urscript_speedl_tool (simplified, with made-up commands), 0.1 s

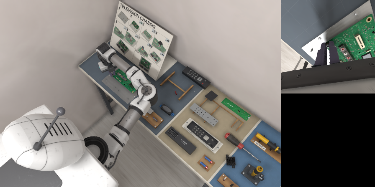R -298 1253 848, 0 100 0, 92 0 39, 8. Base. Camera 1282, -9 87 49, 99 10 0

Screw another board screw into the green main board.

speedl(in_tool([0.000, 0.000, 0.000, 0.02, -0.01, 2.17]), a=5)
rq_move(255)
set_base([0.000, 0.000, 0.00])
